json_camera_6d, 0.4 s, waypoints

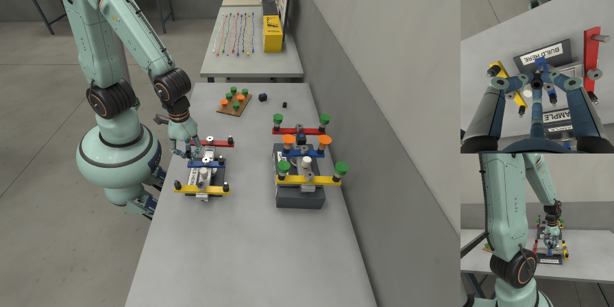R -143 -3 802, 4 70 71, 79 -46 41, 16, tips 0 -16 147, 13 8 147, -14 8 147. Base. Camera 723, -3 -69 -73
{"arm": {"position": [-0.143, -0.003, 0.802], "rotation": [-0.611, -0.549, 0.570, 0.790, -0.459, 0.406], "gripper": 0.016, "thumb": [0.000, -0.016, 0.147], "index": [0.013, 0.008, 0.147], "middle": [-0.014, 0.008, 0.147]}, "base": [0.000, 0.000, 0.000]}

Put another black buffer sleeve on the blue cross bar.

{"arm": {"position": [-0.142, -0.007, 0.814], "rotation": [-0.607, -0.559, 0.565, 0.794, -0.461, 0.396], "gripper": 0.001, "thumb": [0.000, -0.011, 0.145], "index": [0.007, 0.004, 0.144], "middle": [-0.008, 0.005, 0.144]}, "base": [0.000, 0.000, 0.000]}
